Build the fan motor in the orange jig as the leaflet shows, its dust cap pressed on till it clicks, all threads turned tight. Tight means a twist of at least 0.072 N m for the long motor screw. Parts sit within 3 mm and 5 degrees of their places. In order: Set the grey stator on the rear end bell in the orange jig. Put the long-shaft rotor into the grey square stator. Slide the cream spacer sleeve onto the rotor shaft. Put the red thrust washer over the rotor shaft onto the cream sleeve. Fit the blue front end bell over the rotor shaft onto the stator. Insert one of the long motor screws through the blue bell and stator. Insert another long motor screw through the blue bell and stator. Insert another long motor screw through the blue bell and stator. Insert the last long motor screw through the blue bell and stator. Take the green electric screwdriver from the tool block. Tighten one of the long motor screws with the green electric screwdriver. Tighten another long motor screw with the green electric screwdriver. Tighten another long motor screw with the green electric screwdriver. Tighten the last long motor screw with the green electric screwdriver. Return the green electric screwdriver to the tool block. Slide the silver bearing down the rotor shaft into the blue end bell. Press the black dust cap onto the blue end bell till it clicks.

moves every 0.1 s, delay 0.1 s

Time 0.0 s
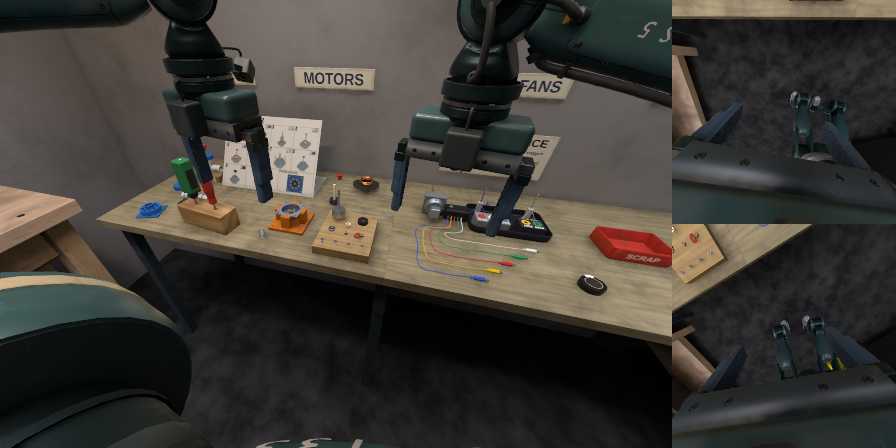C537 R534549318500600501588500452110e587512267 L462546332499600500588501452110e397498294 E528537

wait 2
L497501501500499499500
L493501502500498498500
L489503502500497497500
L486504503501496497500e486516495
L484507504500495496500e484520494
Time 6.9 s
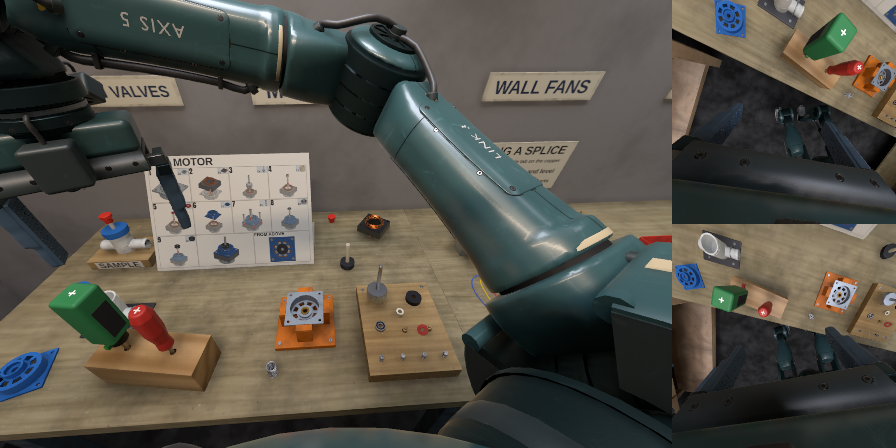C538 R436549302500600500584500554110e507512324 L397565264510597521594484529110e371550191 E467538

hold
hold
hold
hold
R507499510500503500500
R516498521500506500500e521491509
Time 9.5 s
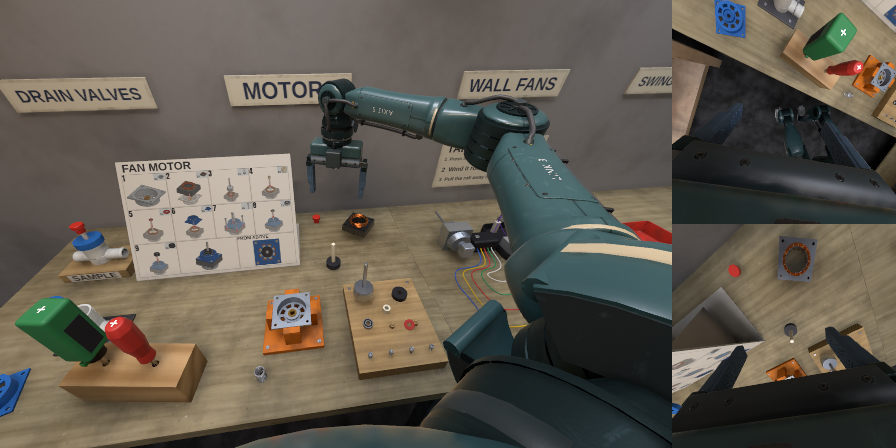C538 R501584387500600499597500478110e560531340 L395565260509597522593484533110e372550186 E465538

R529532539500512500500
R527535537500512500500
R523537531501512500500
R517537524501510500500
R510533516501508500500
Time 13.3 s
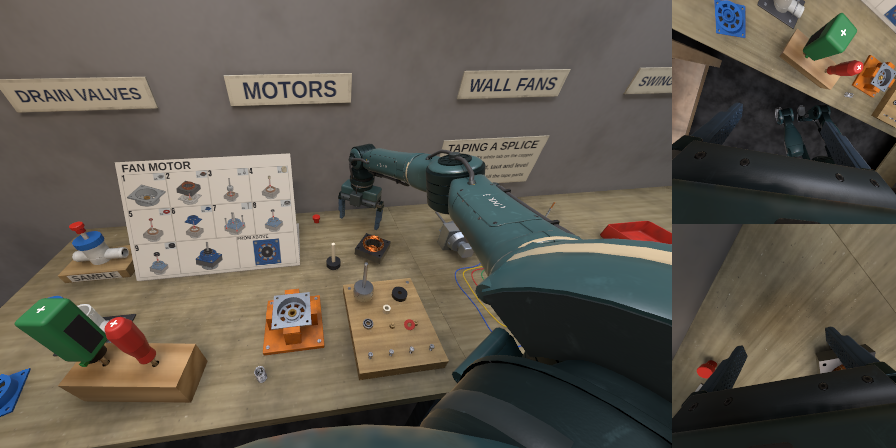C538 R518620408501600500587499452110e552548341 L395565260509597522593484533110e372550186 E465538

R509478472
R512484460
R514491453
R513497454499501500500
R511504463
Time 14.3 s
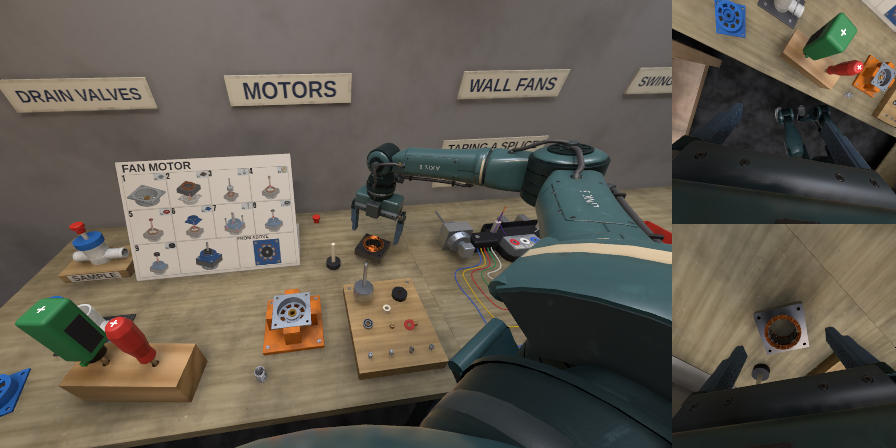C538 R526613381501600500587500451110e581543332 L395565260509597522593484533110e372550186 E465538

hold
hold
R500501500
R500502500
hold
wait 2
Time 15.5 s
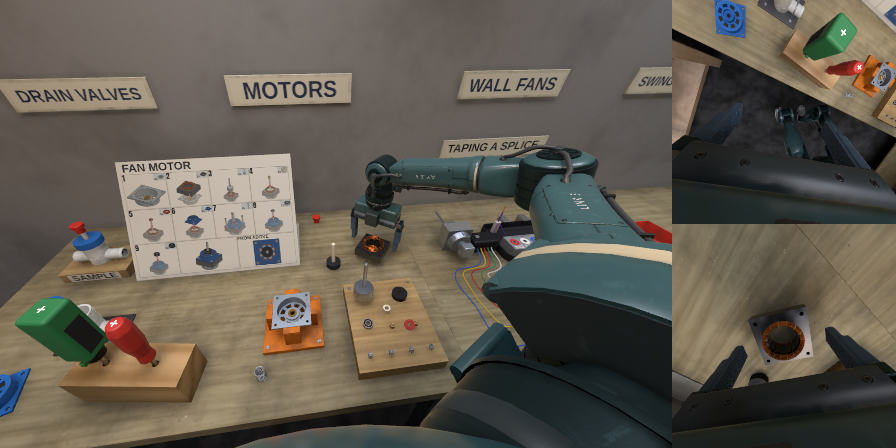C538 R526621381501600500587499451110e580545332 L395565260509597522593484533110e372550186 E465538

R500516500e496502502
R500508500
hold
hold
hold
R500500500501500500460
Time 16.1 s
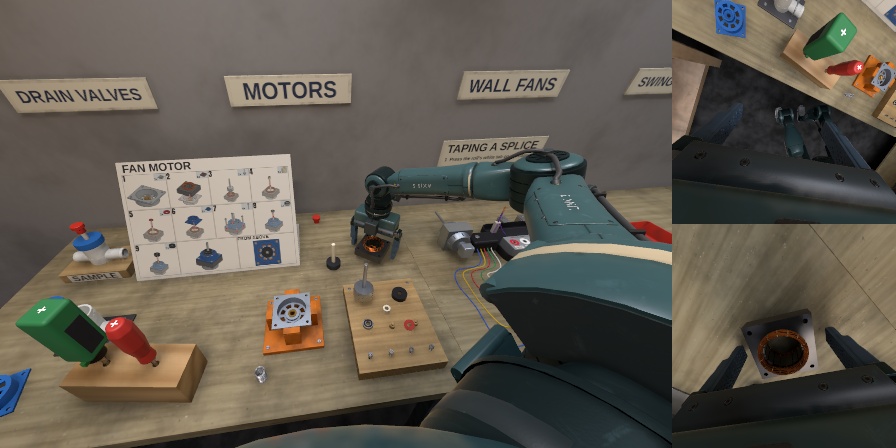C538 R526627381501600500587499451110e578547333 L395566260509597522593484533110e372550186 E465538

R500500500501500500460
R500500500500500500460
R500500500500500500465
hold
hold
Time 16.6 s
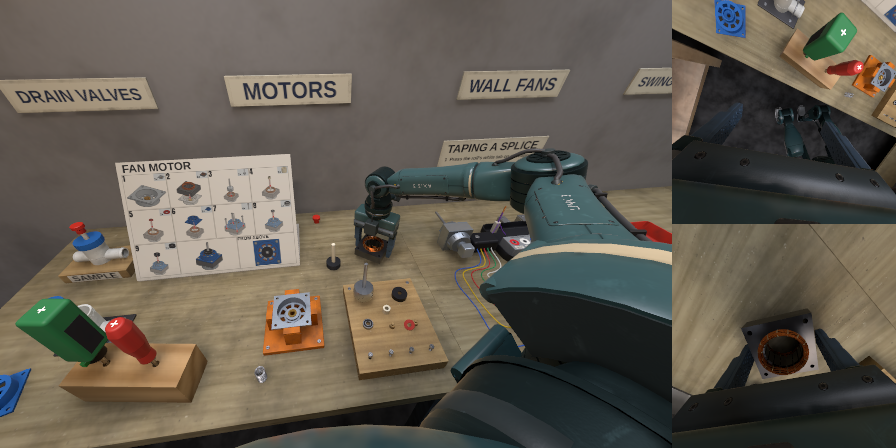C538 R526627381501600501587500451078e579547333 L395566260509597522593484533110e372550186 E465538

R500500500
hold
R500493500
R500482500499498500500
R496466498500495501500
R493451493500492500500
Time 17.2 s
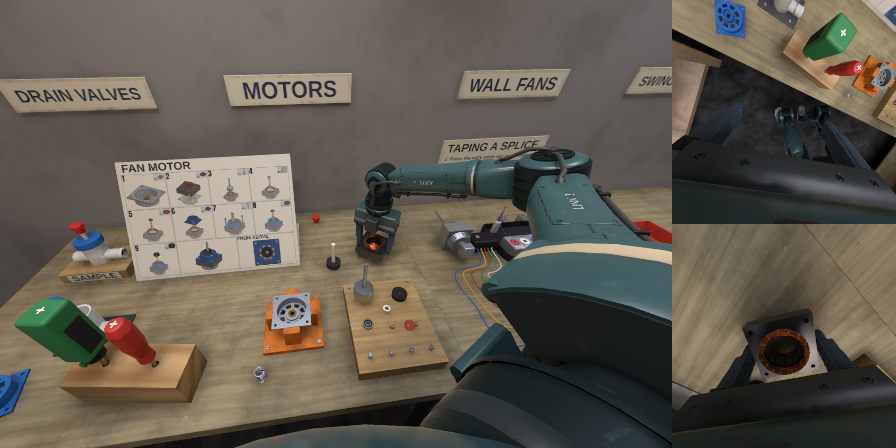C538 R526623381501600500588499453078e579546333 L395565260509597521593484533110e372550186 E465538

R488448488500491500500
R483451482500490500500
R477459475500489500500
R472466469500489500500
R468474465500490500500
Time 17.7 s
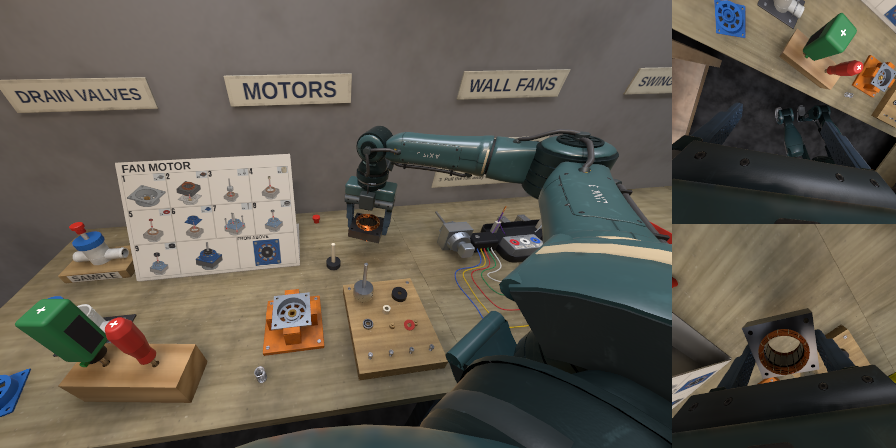C538 R518600372501600500595499469078e581540332 L395565260509597522593484533110e372550186 E465538

R466482462500490500500e485491507
R465489461500490500500
R464495461500490500500
R464499461499490500500
R465504461499489500500
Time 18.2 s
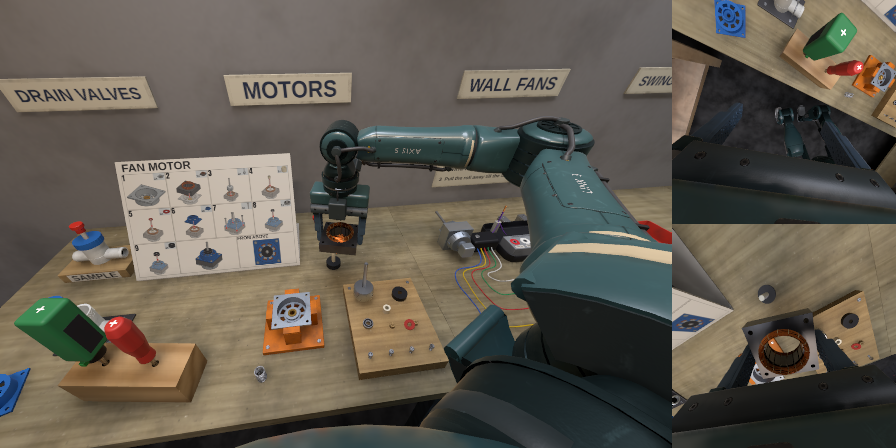C538 R499594352501600501599499487078e574536335 L395565260509597522593484533110e372550186 E465538

R465508461500489500500
R465511461500490500500e466501510
R467513464500490500500e464500508
R472516469500491500500
R479517476500493500500
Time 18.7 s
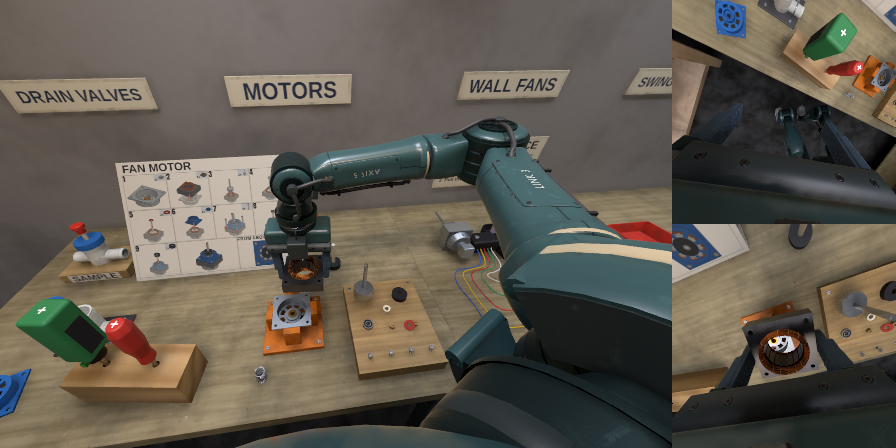C538 R480600331501600501600499507078e554537341 L396565260509597521593484533110e372550186 E465538

R485516484499494501500
R492512491
R497505496500498500500
hold
hold
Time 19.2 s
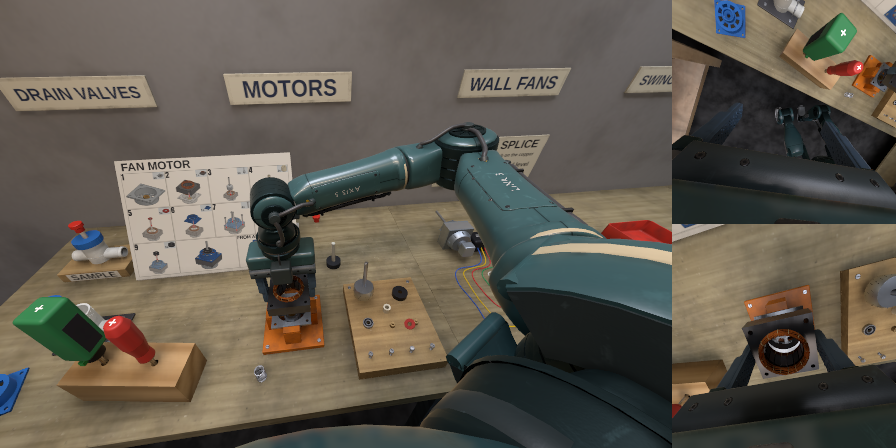C538 R475606326501600500599499513078e548540342 L395565260509597522593484533110e372550186 E465538

hold
hold
R500506499
R499513497
R499514497500501500500
R499510499
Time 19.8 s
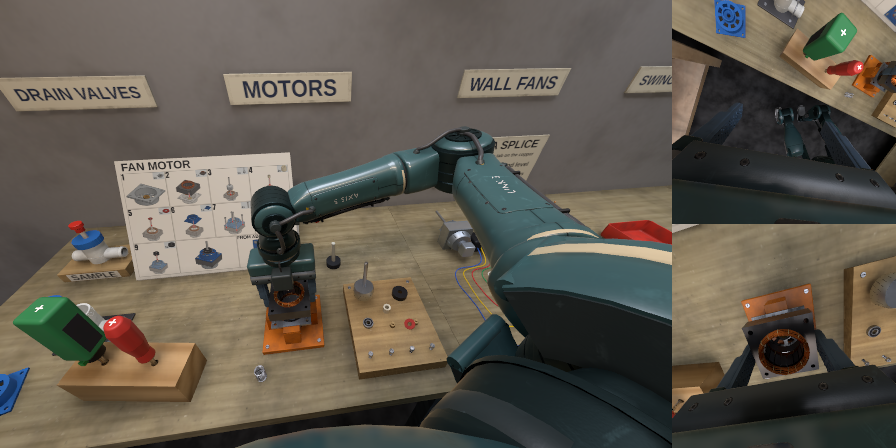C538 R475610326501600500599499513078e548541342 L395565260509597522593484533110e372550186 E465538

R500509500
R500509500
R500505500
hold
hold
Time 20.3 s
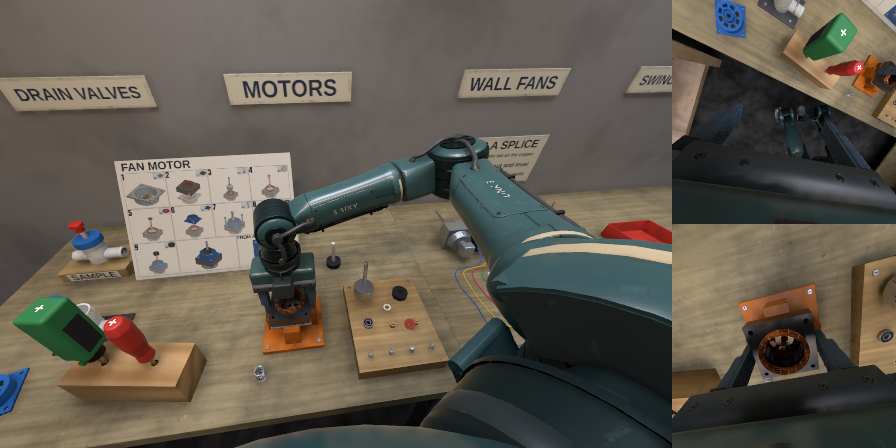C538 R475615326500600501599500512078e547544342 L395565260509597522593484533110e372550186 E465538

R501501500500500499517 L500500500500500500485
hold
hold
R500500500
R500493500 L497495499500499500500e500495498
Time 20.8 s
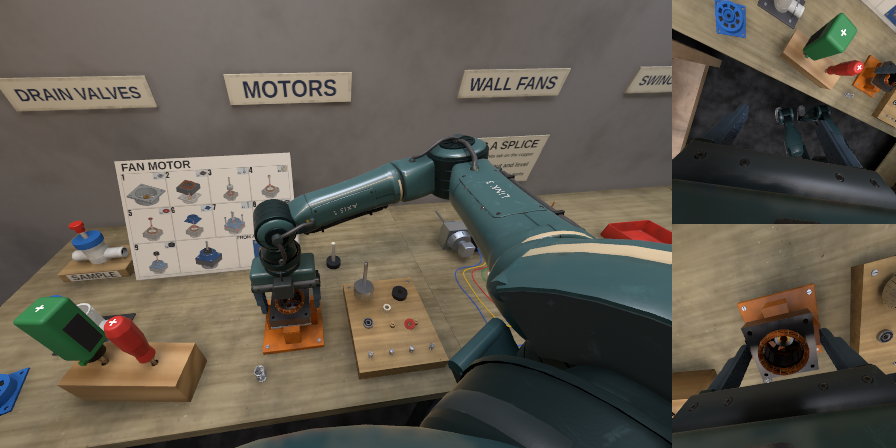C538 R475615326501600501599499512095e547544342 L395565260509597522593484533095e372550186 E465538

R500480499 L491487497499498500500e500488499
R499468502500497501500 L479484495498496500500e500482494
R497462506500493500500 L465490492497494500500e501486488
R493461515499489500500 L453499490497493500500e503492484
R487461527499485500500 L448507488497493501500e503498487
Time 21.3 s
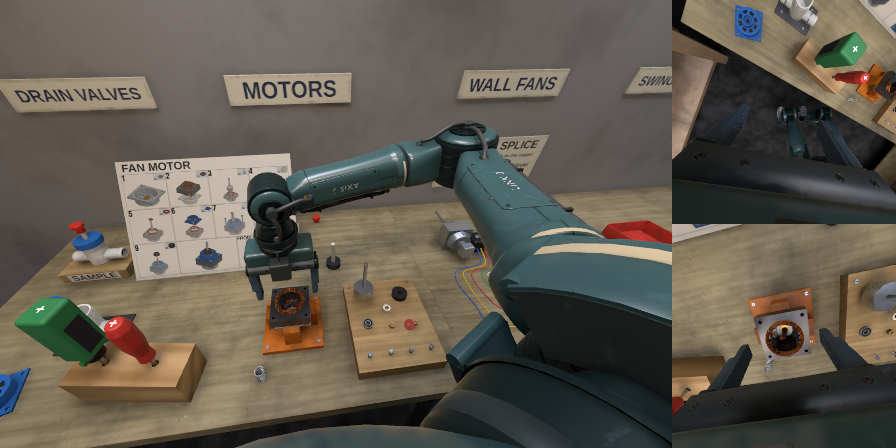C538 R474602328501600501598499519095e548539342 L384560257508598519591485540095e372545184 E465538

R484468535500484500500 L448515488496493501500e503501488
R484477536500485500500 L449520489496493501500
R485485532500487500500 L449523490496492501500
R488495525500490500500 L451527489496492501500
R492500516501493500500 L453530490497492501500
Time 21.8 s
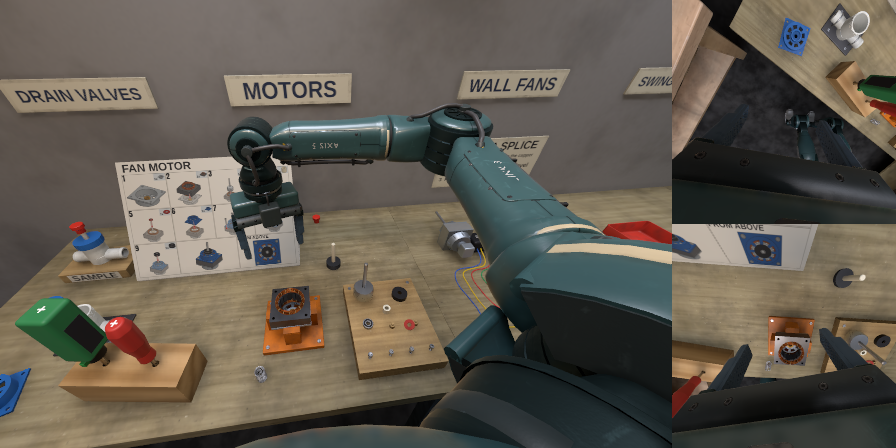C538 R467589344501600500590500543095e543534342 L357570251504599513585489552095e374545179 E465538

R497501507 L455533491497492501500
L458537492496493501500
L461540492496493502500
L465544493496492502500
L469547495497492501500
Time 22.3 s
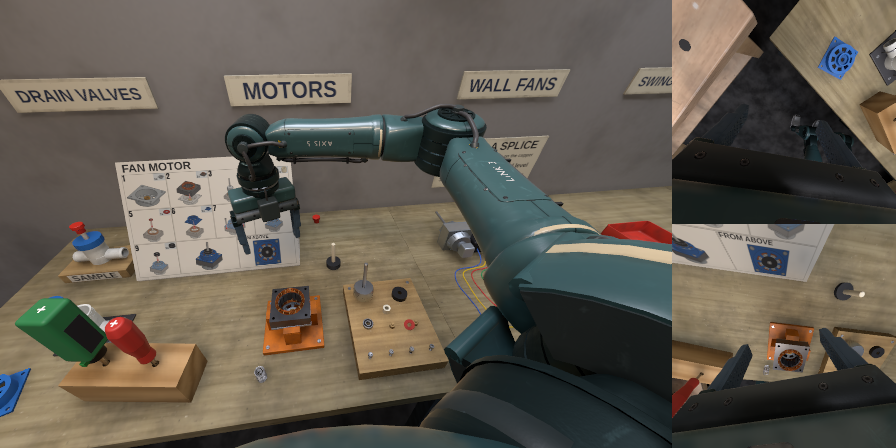C538 R466589347501600501588499547095e541534342 L335588246502600506577494564095e374549180 E465538

L475548496497493501500
L482548497497493501500
L490542499497494501500
L495532500498496501500
L498520500499497501500
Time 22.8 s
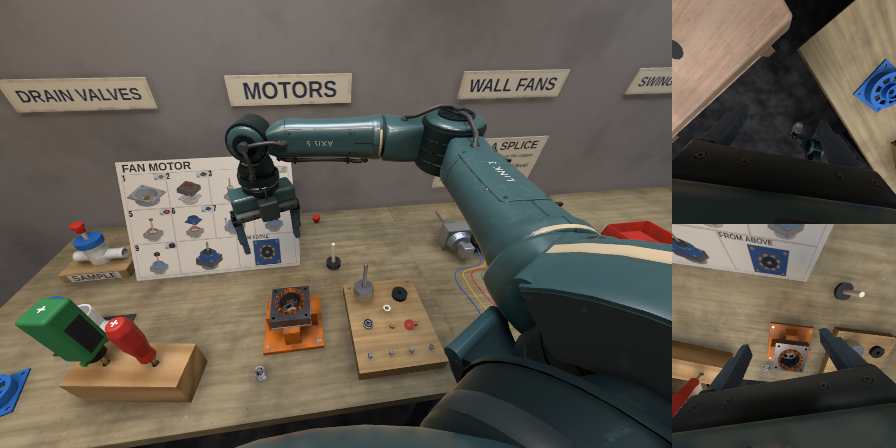C538 R466589347501600501588499547095e541534342 L325612244501600501569499573095e373556186 E465538

hold
L500502500
hold
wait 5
B499501496
B496502484
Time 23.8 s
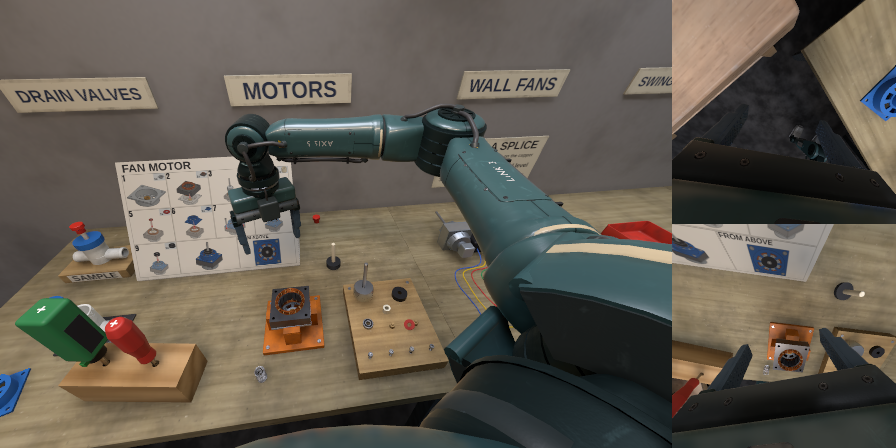C538 R466589347501600501588499547095e541534342 L325615243500600500567500574095e374557187 E465538

B490503467
B485504451
B481506439
B480507433
B480507433
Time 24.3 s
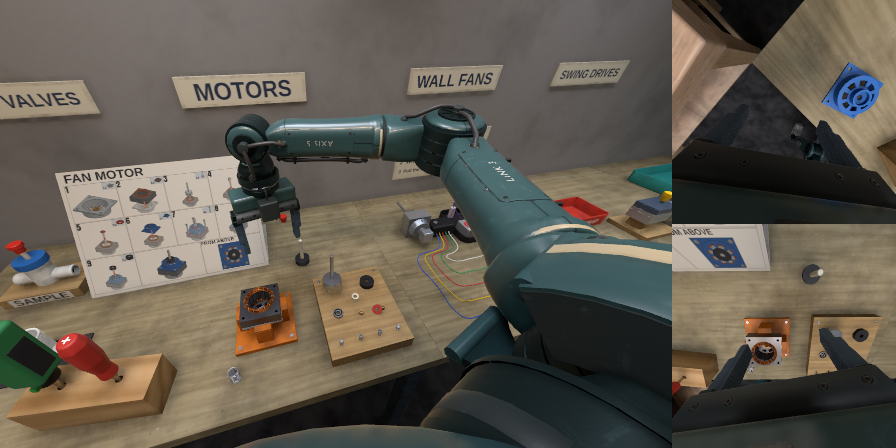C538 R466589347501600501588499547095e537534344 L325615244500600500567500574095e374557184 E465538

B481506438
B484505449
B489503464
B495501482
R499501501
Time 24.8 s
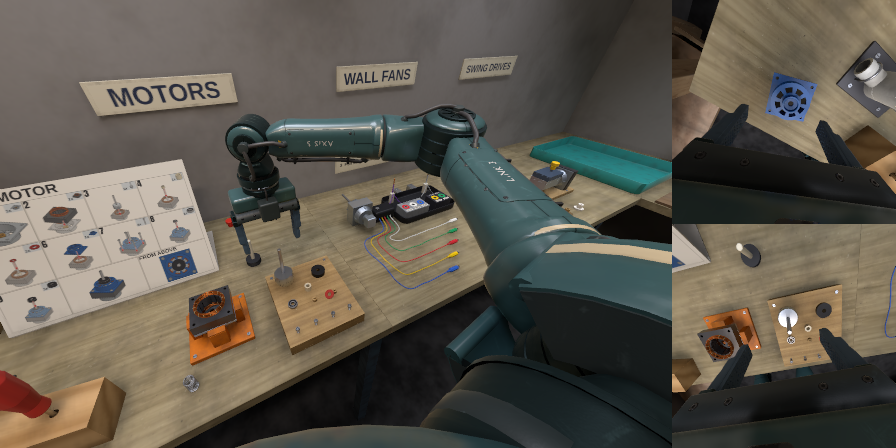C538 R466589347500600501588499547095e540534343 L325615244500600500567500574095e374557186 E465538

hold
hold
hold
hold
E504501
E523502
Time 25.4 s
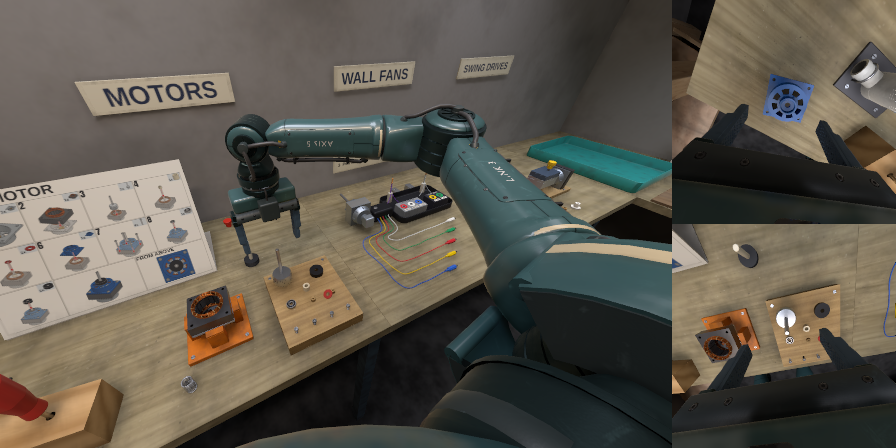C538 R466589347501600501588499547095e541534342 L325615244500600500568500574095e373557187 E465538

E554504
E589507
E616509
E627509
E620509
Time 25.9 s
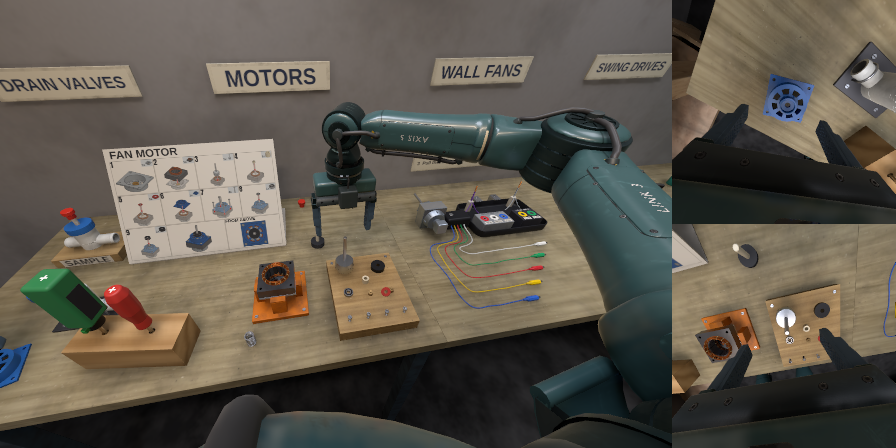C540 R511589351501600501599499512095e579533319 L342614306500600500590500544095e367557235 E486540

E596507
E560504
hold
hold
hold
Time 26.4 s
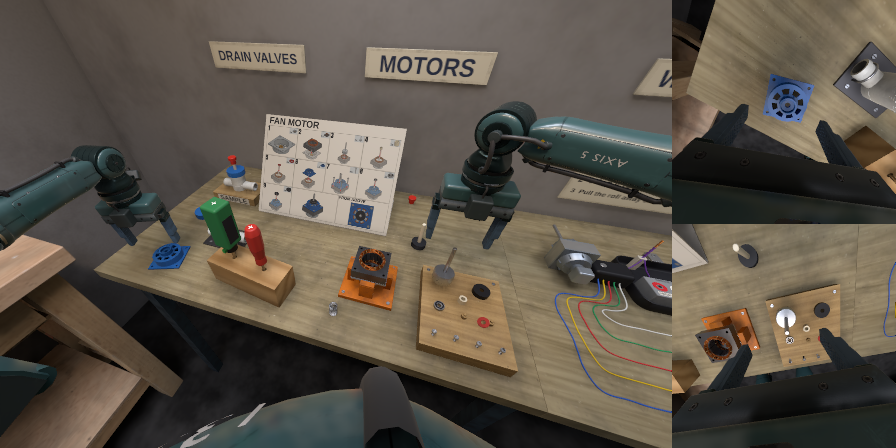C542 R559588337501600500596499472095e609533280 L386614361500600500600500506095e380556286 E509541

hold
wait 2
R501503500500500500460
R502505501500500500460
R502506501500501500460
R502506501500501500460
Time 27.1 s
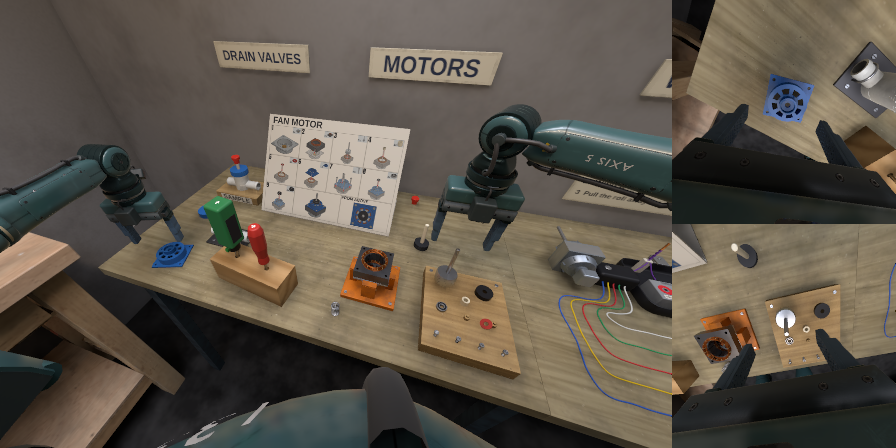C542 R560589337501600500596499471081e609533279 L386614362500600500600500505095e381556287 E510541

R502506500500501500462
R502506500
R501507500
R501507501
R501507501
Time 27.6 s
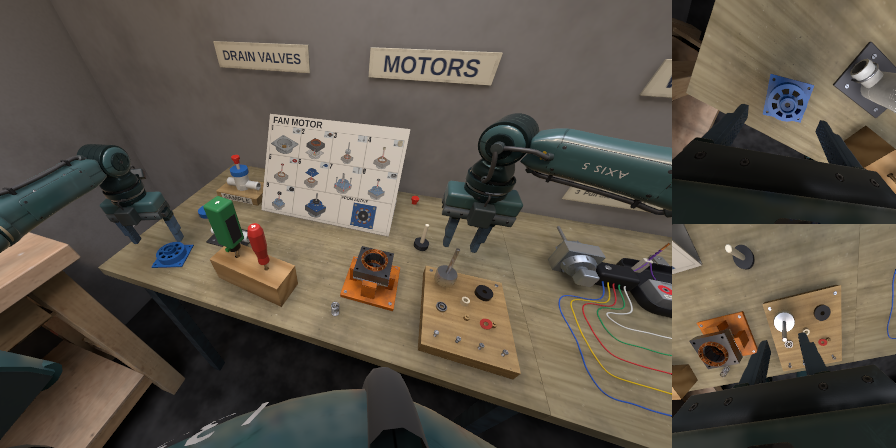C542 R561592337501600500595499470036e609535279 L386614362500600500600500505095e381556287 E510541

R501506500
R500506500
R500506500
R500507500
R500507500
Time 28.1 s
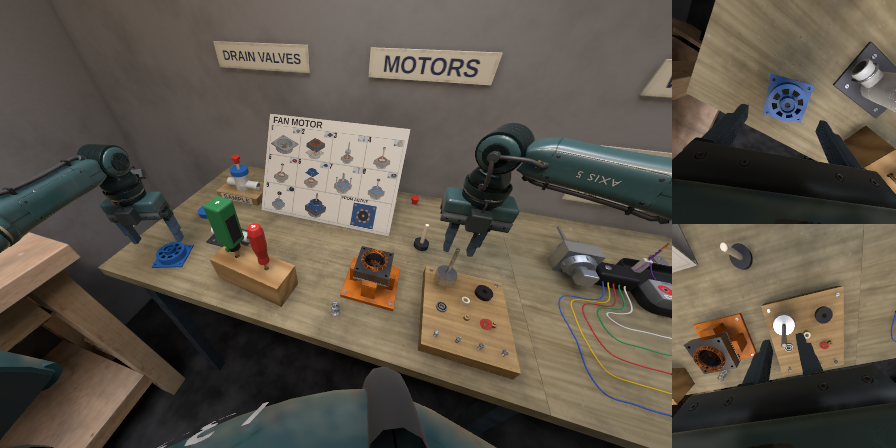C542 R561596337501600500595499470034e609536279 L386614362500600500600500505095e381556287 E510541

R500507500
R500506500
R500506500
R500506500
R500507500
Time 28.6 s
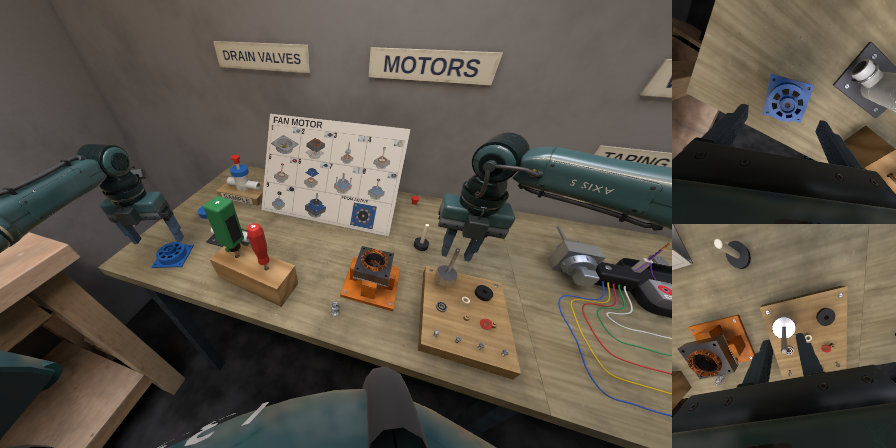C542 R561599337501600500595499470034e609538279 L386614362500600500600500505095e381556287 E510541

R500507500
R500506500
R500506500
R500506500
R500507500
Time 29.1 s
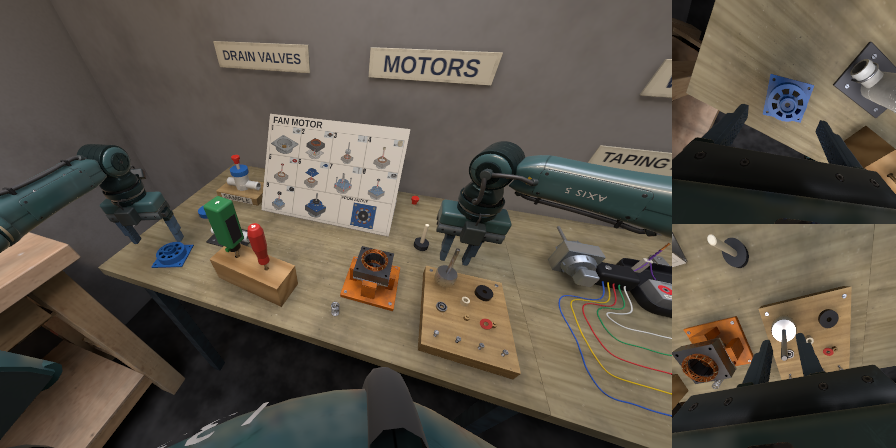C542 R561603337501600500595499470034e609539280 L386614362500600500600500505095e381556287 E510541

R500507500
R500506500
R500504500
hold
hold
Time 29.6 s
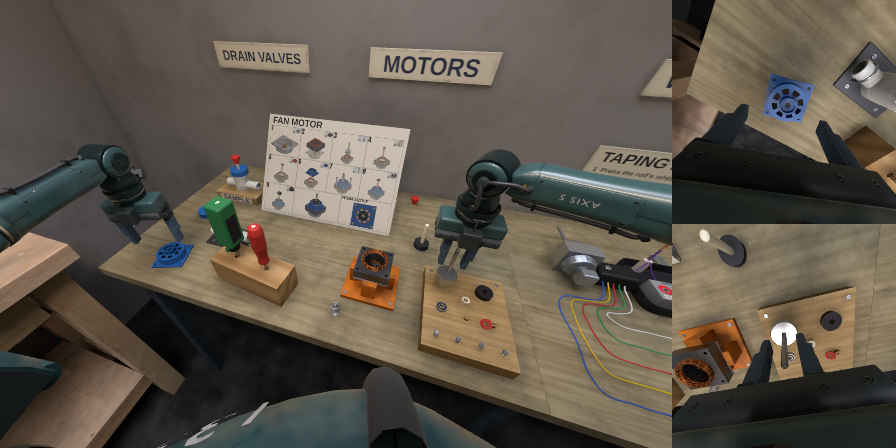C542 R561606337501600500595499470034e609541280 L386614362500600500600500505095e381556287 E510541

hold
hold
hold
R501499499
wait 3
R500500500500500500466
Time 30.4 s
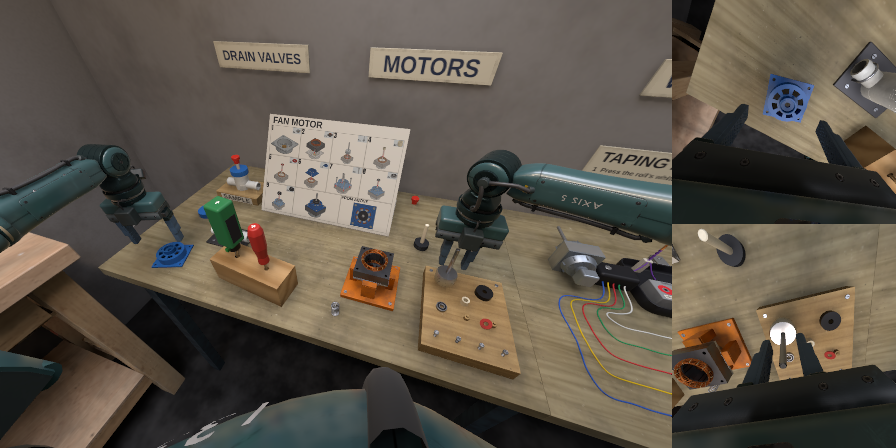C542 R561606337501600500595499470034e610541279 L386614362500600500600500505095e381556287 E510541

hold
hold
hold
hold
hold
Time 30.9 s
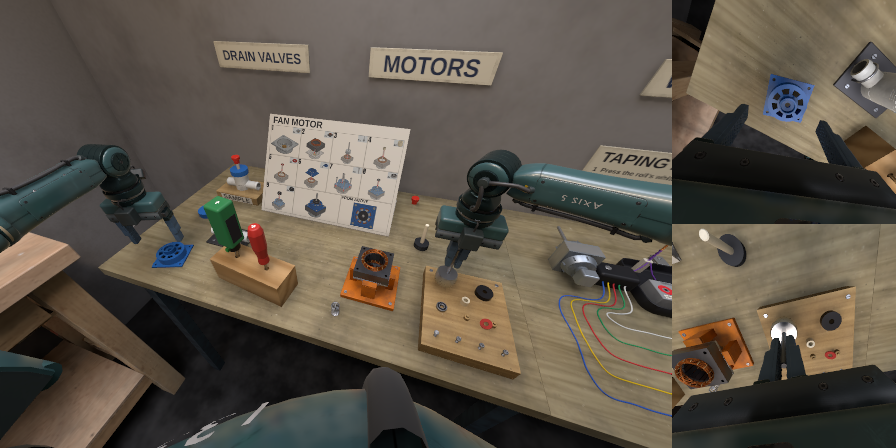C542 R561606337501600500595499470008e610541279 L386614362500600500600500505095e381556287 E510541

R500493500
R500479500
R496465501
R489457502
R476457503
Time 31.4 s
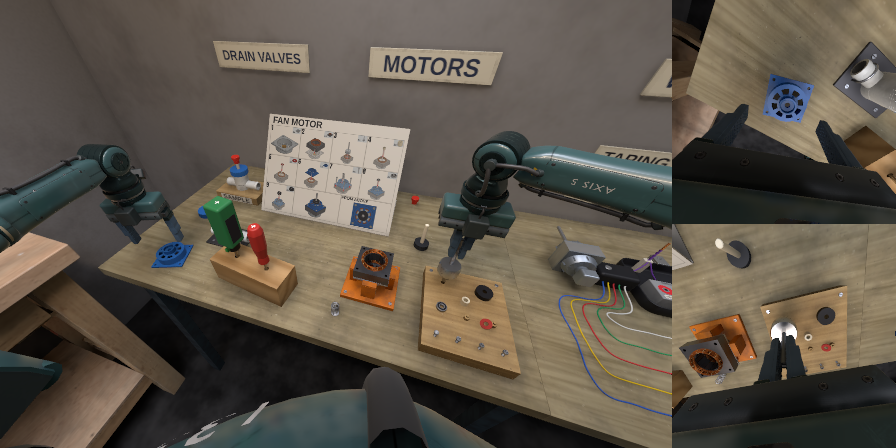C542 R560596337501600500595499470008e609538279 L386614362500600500600500505095e381556287 E510541

R462462505
R452470506e468482522
R446476507e463485523
R447483508e460489522
R448489508e459493520
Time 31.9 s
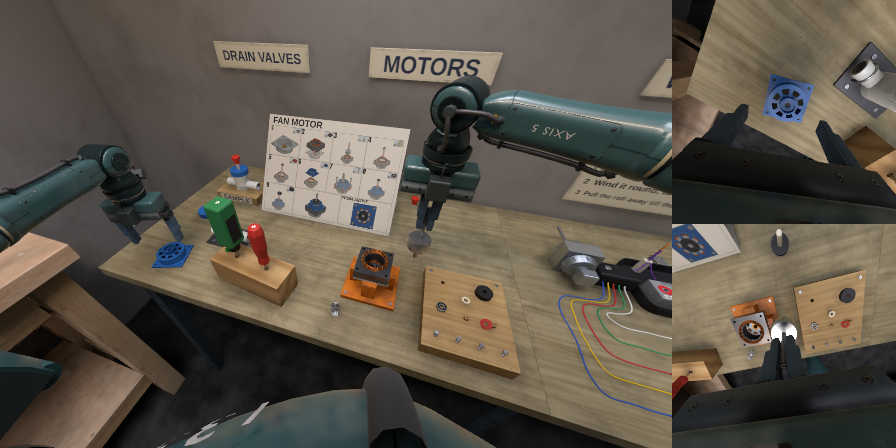C542 R538580340501600500595499470008e596529289 L386614362500600500600500505095e381556287 E510541

R457497506e465497515
R467503504
R482506503
R492503501
hold
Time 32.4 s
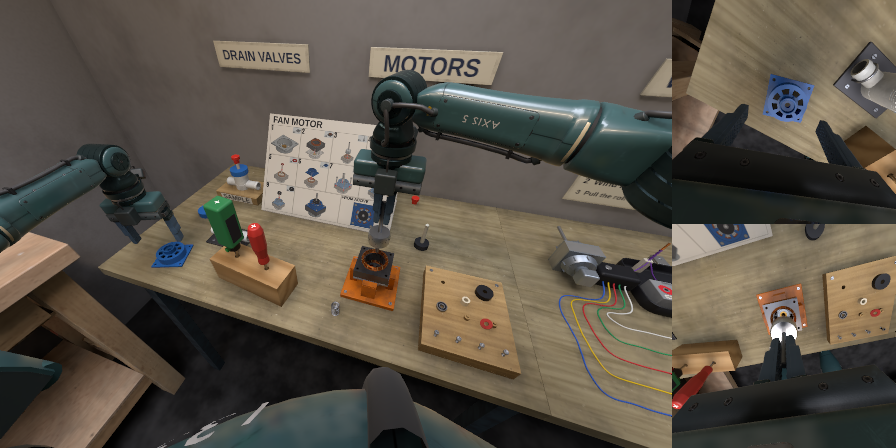C542 R521580342501600500595499470008e580528296 L386614362500600500600500505095e381556287 E510541

hold
R501499500
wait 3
R501499500
hold
hold
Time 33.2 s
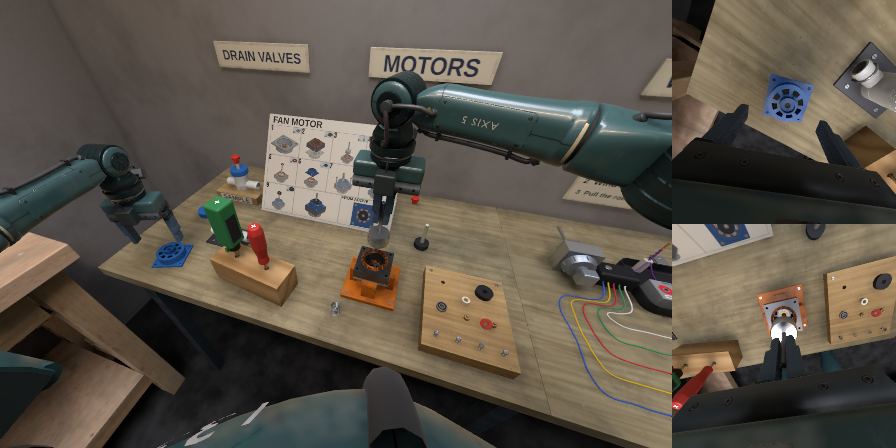C542 R521580342501600500595499470008e580528296 L386614362500600500600500505095e381556287 E510541

hold
R499511499
R499523498
R499527498
R499521499
R499515499
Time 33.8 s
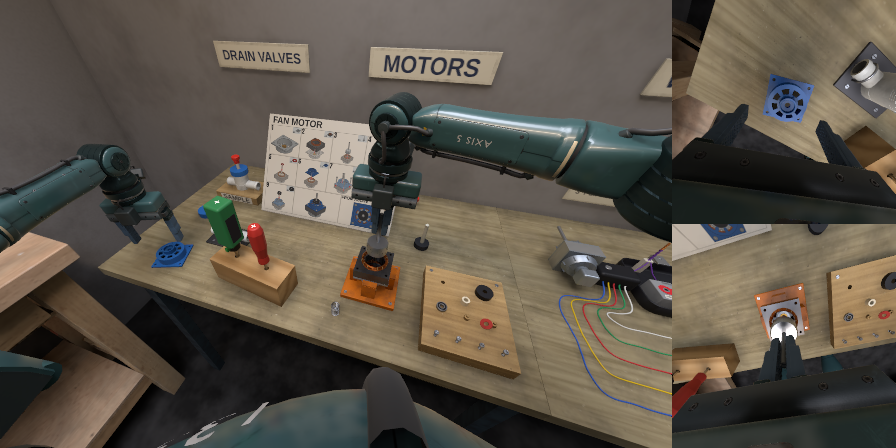C542 R520588342501600500595499470008e581532296 L386614362500600500600500505095e381556287 E510541

R500511500
R500513500
R500518500
R500520500
R501518500
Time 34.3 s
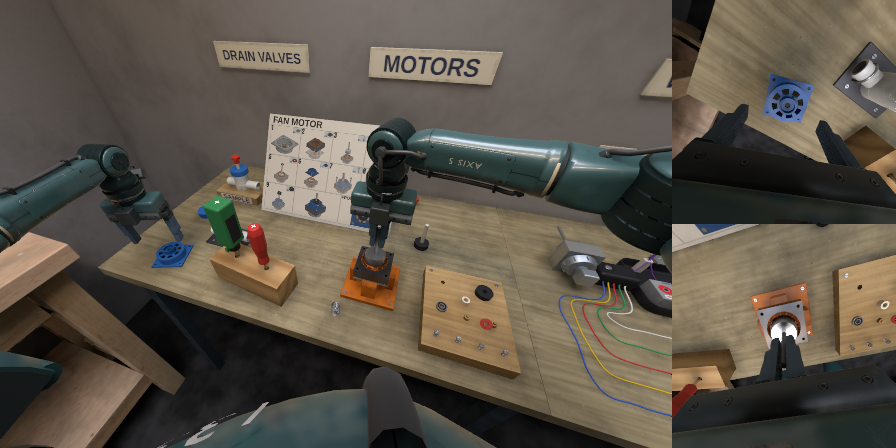C542 R520598342501600500595499470008e581537297 L386614362500600500600500505095e381556287 E510541

R500510500
R500503500
hold
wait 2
R500500500500500500524
hold
